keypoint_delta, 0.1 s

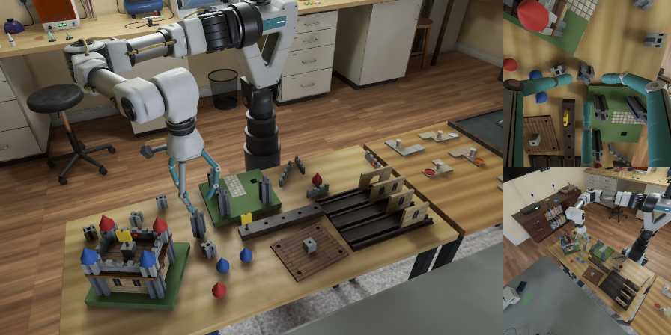R -162 589 640, 0 100 1, 11 -1 99, 52, tips 0 -33 199, 28 16 200, -28 16 199. Base. Camera 720, -2 61 79, 100 4 0

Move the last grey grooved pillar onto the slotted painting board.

R499507499500500494503501503t500499500i500500500m500500500 B500500500
